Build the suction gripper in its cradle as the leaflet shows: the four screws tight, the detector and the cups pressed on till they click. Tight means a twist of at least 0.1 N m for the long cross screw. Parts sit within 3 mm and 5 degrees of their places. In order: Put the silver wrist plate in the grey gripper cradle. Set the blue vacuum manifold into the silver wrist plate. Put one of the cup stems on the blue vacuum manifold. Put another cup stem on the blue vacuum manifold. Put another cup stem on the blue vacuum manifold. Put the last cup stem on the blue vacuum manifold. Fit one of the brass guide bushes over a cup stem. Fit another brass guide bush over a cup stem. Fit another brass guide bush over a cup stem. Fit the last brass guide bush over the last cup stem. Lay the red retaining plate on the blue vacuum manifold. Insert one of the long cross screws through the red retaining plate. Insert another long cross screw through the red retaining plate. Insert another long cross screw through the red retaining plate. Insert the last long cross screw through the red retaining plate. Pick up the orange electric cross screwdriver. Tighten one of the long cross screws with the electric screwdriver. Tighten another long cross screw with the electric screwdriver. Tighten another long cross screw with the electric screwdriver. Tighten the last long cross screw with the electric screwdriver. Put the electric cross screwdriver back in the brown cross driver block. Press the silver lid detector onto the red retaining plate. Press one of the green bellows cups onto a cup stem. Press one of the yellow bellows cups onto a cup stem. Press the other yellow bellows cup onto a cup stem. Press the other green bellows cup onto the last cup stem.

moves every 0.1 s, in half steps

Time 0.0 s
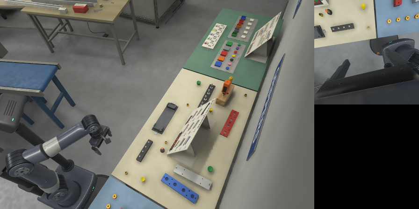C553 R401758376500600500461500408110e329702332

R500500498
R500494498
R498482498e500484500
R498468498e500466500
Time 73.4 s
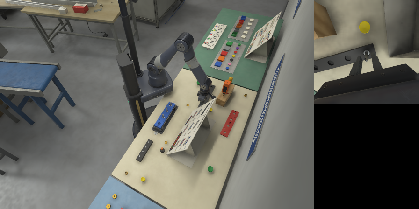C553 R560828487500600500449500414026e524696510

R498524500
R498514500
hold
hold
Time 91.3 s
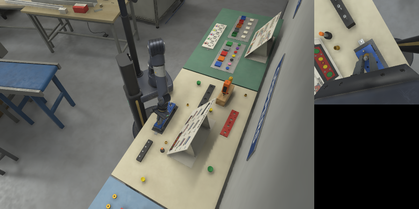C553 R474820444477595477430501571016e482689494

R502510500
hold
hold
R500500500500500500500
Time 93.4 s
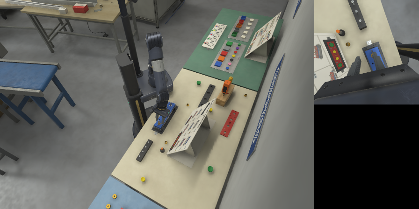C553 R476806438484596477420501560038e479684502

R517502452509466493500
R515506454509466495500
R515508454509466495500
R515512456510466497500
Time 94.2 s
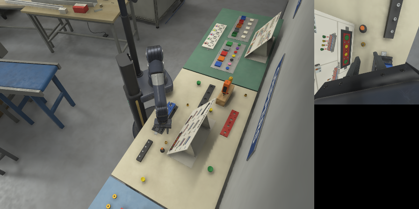C553 R483812418499599489400500510042e479695484

R511534469510466499500
R507536477508468501500
R506536483508470501500
R505534491506476501500
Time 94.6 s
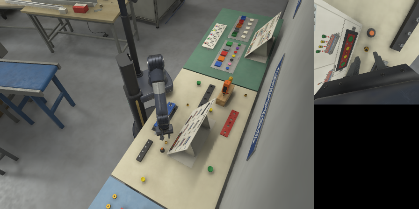C553 R484819412501600497401500486042e480703475

R504532496504482502500
R502526500502488502500
R500522500502494500500
R500514502
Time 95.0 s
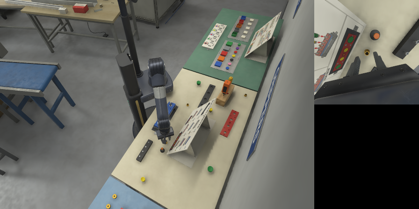C553 R485826411500600499403500476042e480708471

R500508502500500500500
hold
hold
hold
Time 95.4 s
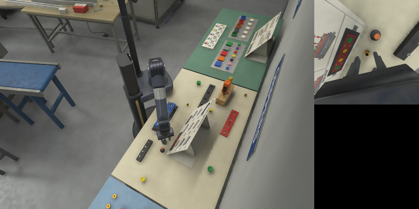C553 R485827411500600500403500476042e480709470

R500508504
R498520504500500500488
R498530504
R500530502
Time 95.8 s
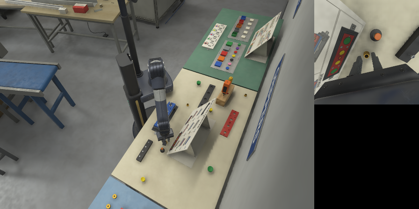C553 R484831411500600500403500476030e480711468

R502522502
R502512502
R500504502
hold
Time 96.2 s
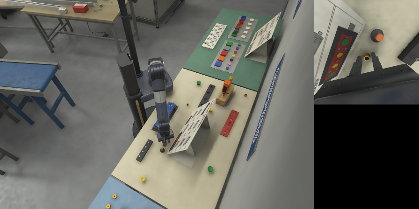C553 R485834411500600500403500476030e480713467

R500498502500500500470
hold
hold
hold
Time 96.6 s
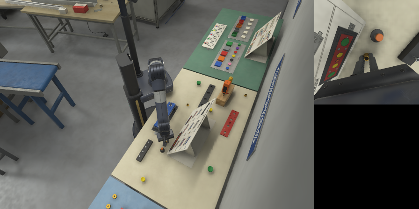C553 R485834411500600500403500476016e480713467

hold
hold
R500486502500498500500
R500470504500496500500
R500450514500486500500
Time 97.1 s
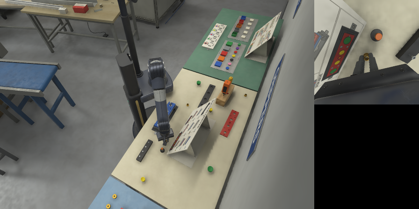C553 R484830412501600500404500473016e480711468

R499434528500476500500
R499428542500470500500
R498432557500468500500
R498440567500466500500
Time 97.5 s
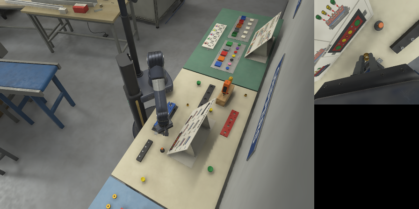C553 R484816422501600499412500452016e479699479

R496448573500466502500
R497454577500466502500
R497458581500466500500
R495464583502466500500
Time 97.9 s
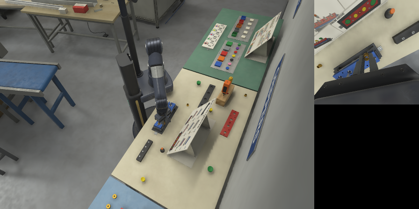C553 R483806438500600499428499431016e478688495

R495472583502466500500
R497480577502468500500
R498490569500472500500
R498504555500480500500
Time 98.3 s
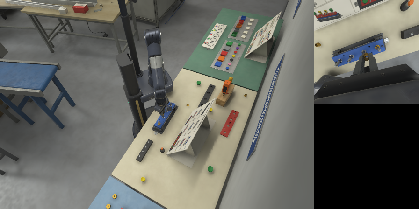C553 R482803452500600499443499418016e477681508

R499518540500486500500
R499524522502492502500
R501522508
R502514500500500500500
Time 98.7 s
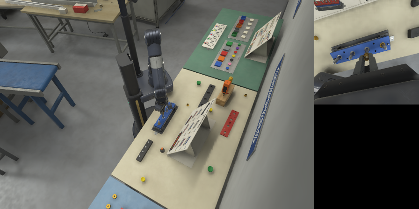C553 R482808458500600500449500414016e478681508

R500506498
R500502500
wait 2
R500500502
R500502502
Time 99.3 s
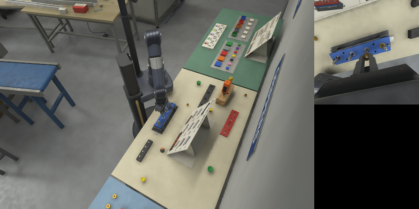C553 R482808458500600499449500414016e477682507

R500506500
R500508500
R500510500
R500510502
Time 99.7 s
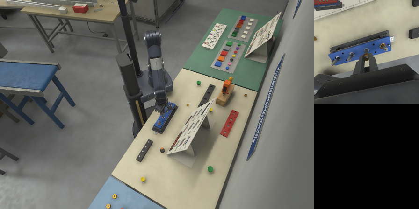C553 R482810458500600499449500414016e478682506

R502510502
R502510502
R500510500
R500510500
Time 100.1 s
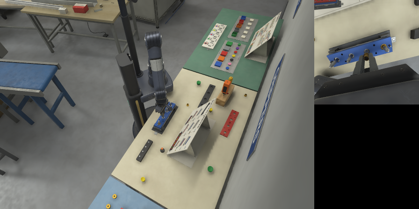C553 R482812458500600499449500414016e478683504

R500510502
R500510502
R500510500
R500510500
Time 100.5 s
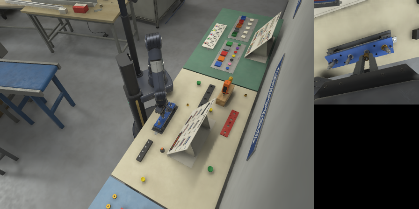C553 R482815458500600499449500414016e478684501

R502510502
R502510502
R500510500
R500510500
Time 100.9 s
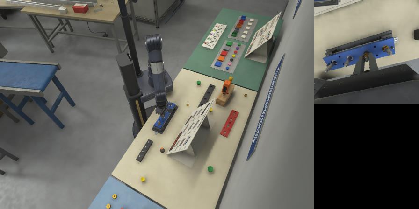C553 R482817458500600499449500414016e478685499

R500510502
R500510502
R500510500
R500510500
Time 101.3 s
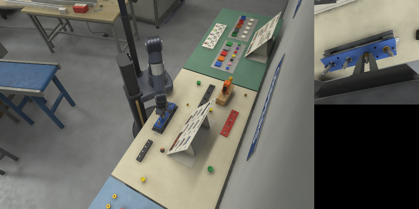C553 R482819458500600499449500414016e478687497

R502510502
R502510502
R500508502
hold
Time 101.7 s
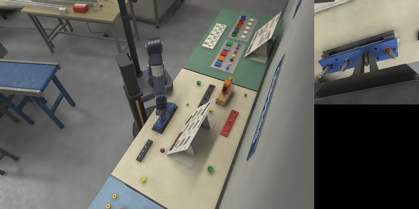C553 R482822458500600499449499414016e479688495

hold
R500502502502500500515
R500502502502500500508
R500500500
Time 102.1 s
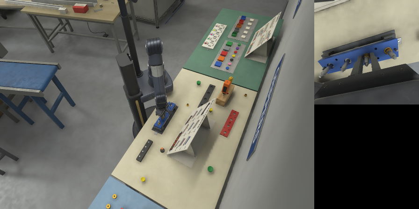C553 R482822458500600500449500414024e479688495

hold
R502490500
R502474500
R500458502
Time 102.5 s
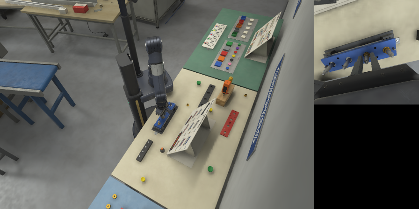C553 R482818458500600500449500414024e478687497

R500446502
R510440503498500500518
R531438505
R555440508500500498500
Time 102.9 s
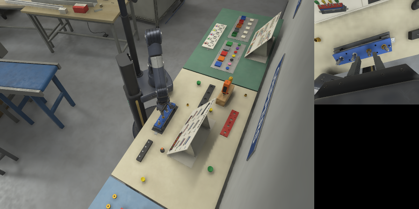C553 R486805458500600499449499414042e478681509

R577442507499500494500
R590448510497500494500
R596452513497500494500
R598458515497500494500
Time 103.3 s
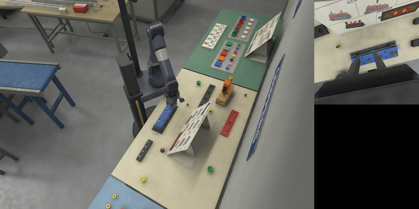C553 R505794461504600497449500414042e481678519

R600460515497500494500
R603460517497500494500
R601462517497500494500
R603464517497500494500
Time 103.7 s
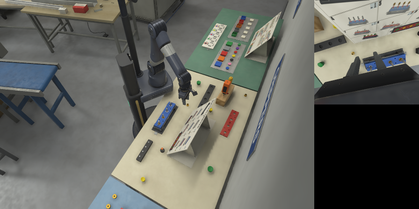C553 R524786464507600495449499414042e485678524

R603468517499500494500
R603470518499500494500
R603472520
R603476520498500496500
